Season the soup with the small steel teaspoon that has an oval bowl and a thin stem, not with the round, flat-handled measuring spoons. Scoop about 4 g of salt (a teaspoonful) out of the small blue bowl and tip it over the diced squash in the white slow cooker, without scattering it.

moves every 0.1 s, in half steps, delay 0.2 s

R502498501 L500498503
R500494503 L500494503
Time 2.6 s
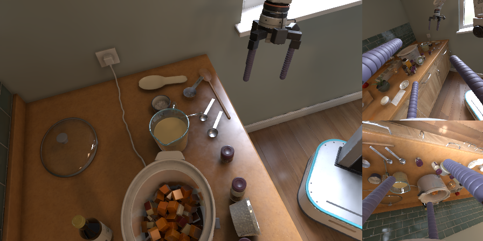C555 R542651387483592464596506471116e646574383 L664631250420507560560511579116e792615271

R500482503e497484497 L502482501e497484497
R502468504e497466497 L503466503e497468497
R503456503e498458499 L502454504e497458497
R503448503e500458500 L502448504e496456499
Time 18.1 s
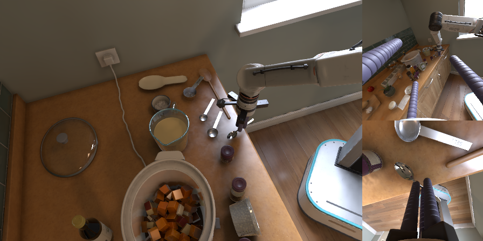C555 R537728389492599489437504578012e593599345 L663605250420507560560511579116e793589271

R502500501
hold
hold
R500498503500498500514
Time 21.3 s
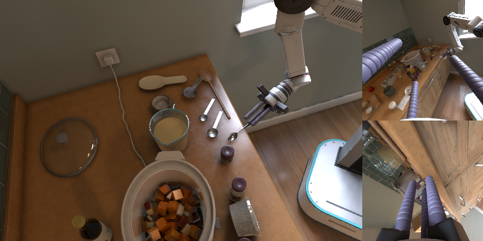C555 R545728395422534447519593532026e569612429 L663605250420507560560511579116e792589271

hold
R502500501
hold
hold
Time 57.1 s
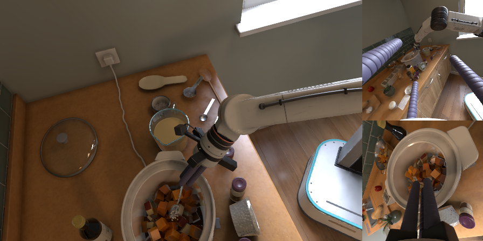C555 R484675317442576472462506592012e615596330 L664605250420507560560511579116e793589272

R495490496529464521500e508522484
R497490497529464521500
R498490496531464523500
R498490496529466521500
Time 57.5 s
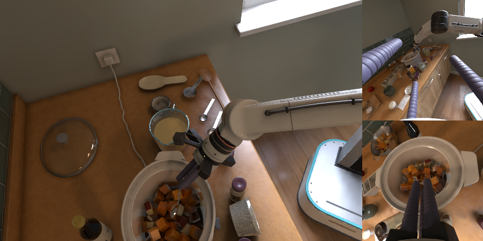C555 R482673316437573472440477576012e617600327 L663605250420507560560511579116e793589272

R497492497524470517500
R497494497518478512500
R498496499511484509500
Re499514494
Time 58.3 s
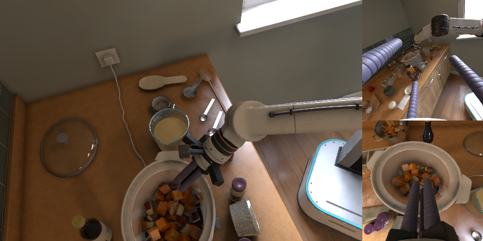C555 R482671315434569471428453551012e619603325 L663605250420507560560511579116e793589272

hold
hold
R499500504
hold
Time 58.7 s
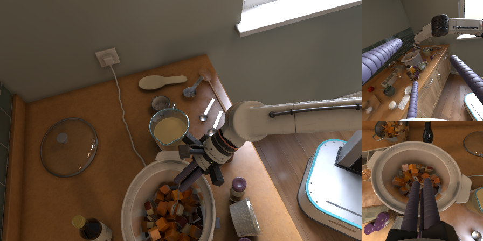C555 R482671315434569471428453551012e619603325 L664605250420507560560511579116e793589272

hold
hold
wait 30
R502494504494506498500
R503490505485512496500
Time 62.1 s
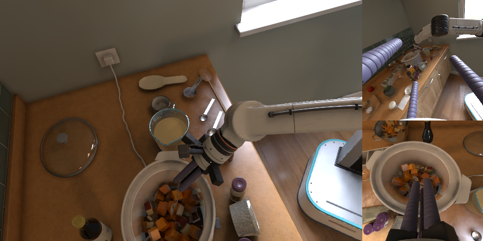C555 R481672315434569471428453551012e619603325 L663605250420507560560511579116e793589272

R506484508478516492500
R508480509472522490500
R510476510465528486500
R510472516460532483500
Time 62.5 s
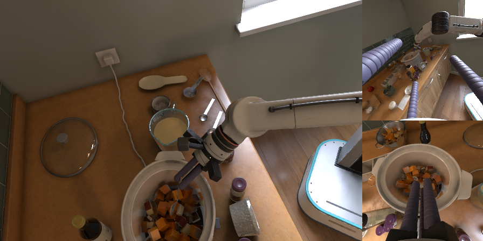C555 R482669316434568469434466567012e619598327 L663605250420507560560511579116e793589272

R510472519457534483500e499466520
R511476524457536483500
R516480531457536483500
R518482541457536483500
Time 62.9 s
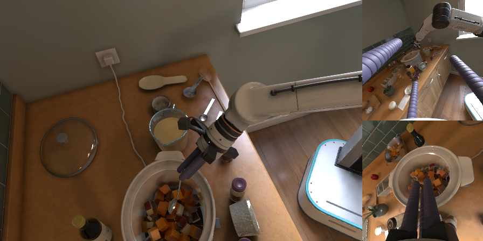C555 R484664319433566465449495586012e619592331 L664605250420507560560511579116e793589272

R521488556457534483500
R523496573459534484500e495460537
R527508590462530487500e491466539
R530516605466528488500e485466544
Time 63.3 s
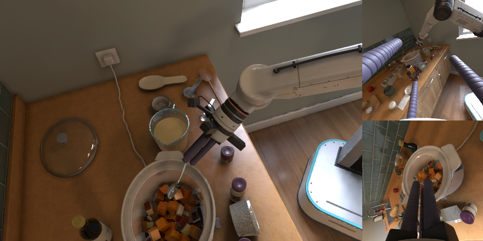C555 R489661331431562462479534592012e620579340 L664605250420507560560511579116e793589271

R532524612470524489500e477468551
R532528612473522488500e468472554
R531530611475520490500e465476559
R531532611475520490500e460480565
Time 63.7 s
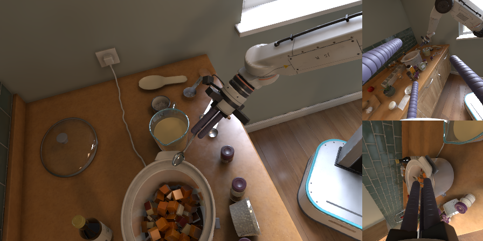C555 R495666352429559461498554584012e617573349 L664605250420507560560511579116e793589271

R531536611475522490500e456484570
R532538609475522490500e454488576
R533542608475520490500e451496582
R531544608475520490500
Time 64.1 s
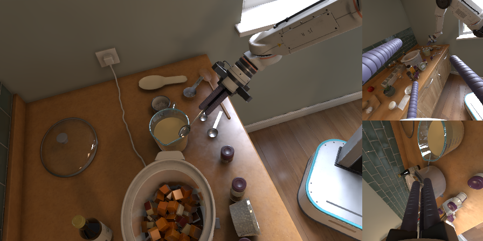C555 R503674379427556461518570569012e606567369 L663605250420507560560511579116e793589271

R529546607475520490500
R529548604476520491500
R529550601476520491500
R526552594478520492500e456532583
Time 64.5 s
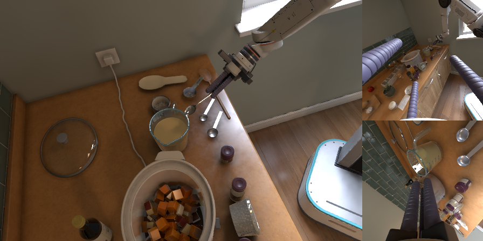C555 R508684400426555462532579552012e598567385 L663605250420507560560511579116e793589271

R518556585481518492500
R510560576481516492500
R500564560484514495500
R490566544488512495500
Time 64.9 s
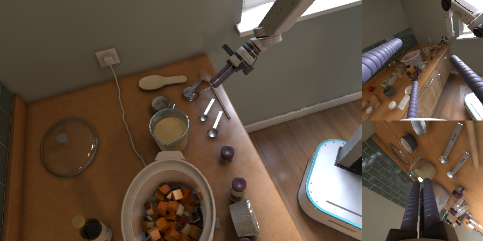C555 R513697420424553463543584533012e588574405 L663605250420507560560511579116e792589271

R479564522493508496500
R472558500
R468552489500502500500
R467546486
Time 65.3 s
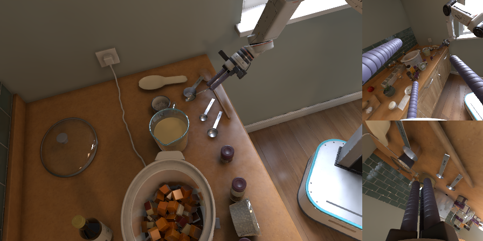C555 R508713427423553464548585522012e578589420 L663605250420507560560511579116e792589271

R467540483
R466532482
R464520484
R469512485
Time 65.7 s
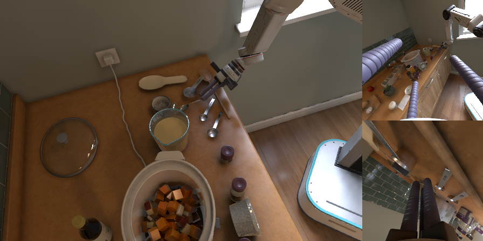C555 R501722424423553464548585522012e574596422 L663605250420507560560511579116e792589271

R482510490
R495510496
hold
R502498501
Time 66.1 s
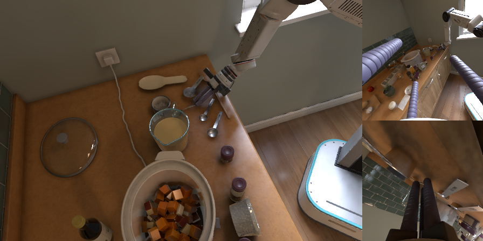C555 R495727421423553465548585522012e572601423 L663605250420507560560511579116e792589271

hold
hold
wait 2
R504496498
hold
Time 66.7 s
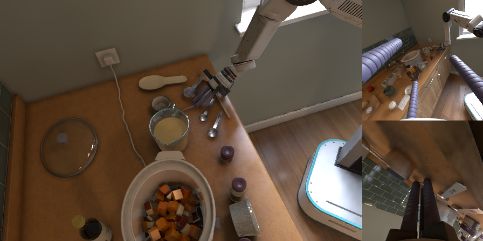C555 R495727421423553464548585522012e572601423 L663605250420507560560511579116e792589271

hold
R503496500
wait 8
R503496503500500500510
R503496503500500500507
hold
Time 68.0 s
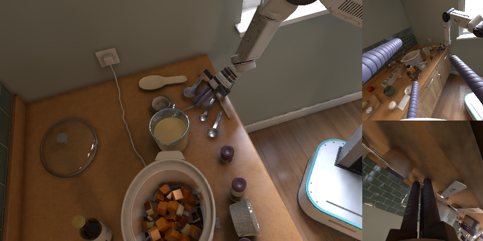C555 R495727421423553464548585522012e572601423 L663605250420507560560511579116e792589271

R503498500
R503494500
R506480502
R512464505
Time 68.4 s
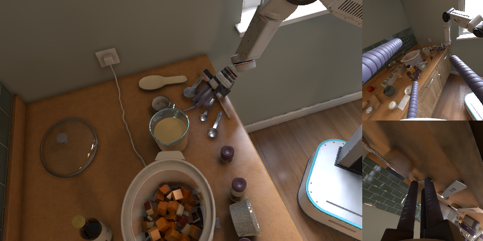C555 R495727421423553464548585522019e572601423 L663605250420507560560511579116e792589271

R515454507
R519446508
R524438512
R524438512
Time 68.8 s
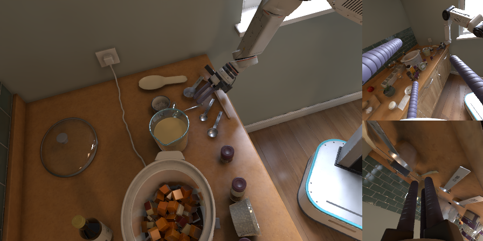C555 R497719422423553465548585522019e575593420 L663605250420507560560511579116e792589271

R519452508
R513468506
R506484505
hold
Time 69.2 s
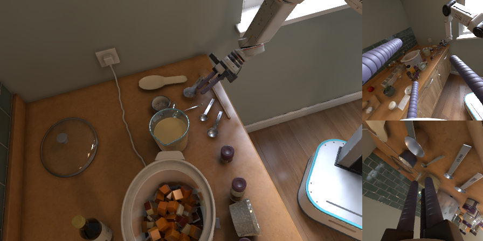C555 R502707424423553465548585522019e580584417 L663605250420507560560511579116e792589271

hold
R503498500
hold
hold
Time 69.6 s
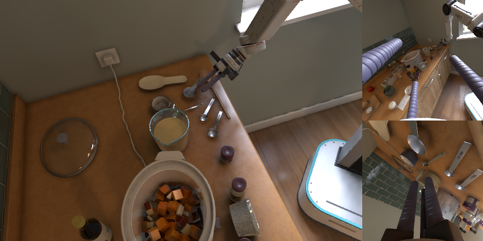C555 R502707424423553465548585522019e580584417 L663605250420507560560511579116e792589271

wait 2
R510488500500504497540e505490481
R518476500499510494540
R527462499501516493540
R534452499502522488540e535450428
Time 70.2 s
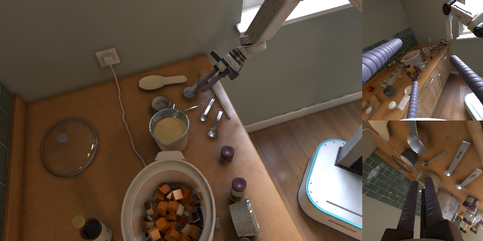C555 R503705424423554466550584521026e582581414 L663605250420507560560511579116e792589271

R540446502503524487540e543450401
R541444500503526487540e554450405
R542440499501528486524e570446418
R544438500503528484500
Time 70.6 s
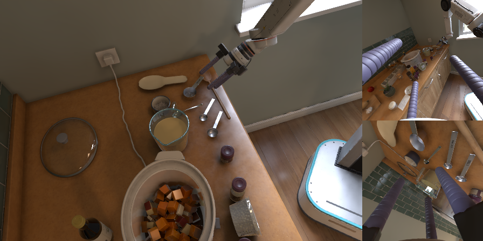C555 R509696424423560478558580514092e589573401 L663605250420507560560511579116e792589271

R542444503503526484500e575460427
R537452502500522487500e565476430
R526464500502516491500e550486448
R516476503502510494500e534488474
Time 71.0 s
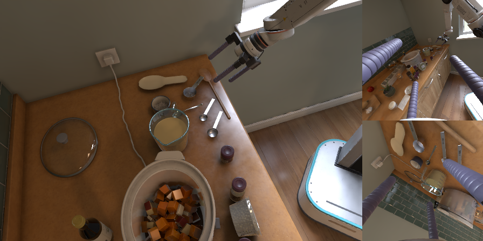C555 R518684423428569495569573502116e605562384 L663605250420507560560511579116e792589271

R507486504500506497500
hold
hold
R502500501
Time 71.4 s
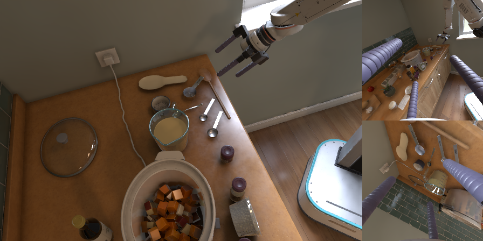C555 R522678423431572502572569496116e613559377 L663605250420507560560511579116e792589271

hold
hold
hold
hold
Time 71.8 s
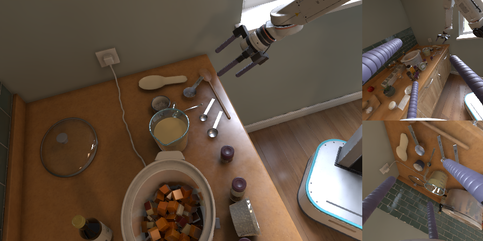C555 R522678423431572502572569496116e613559377 L663605250420507560560511579116e792589271

hold
hold
hold
hold
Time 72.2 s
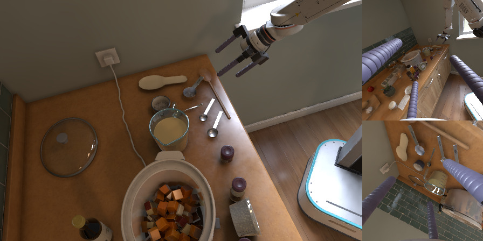C555 R522678423431572502572569496116e613559377 L663605250420507560560511579116e792589271

hold
hold
hold
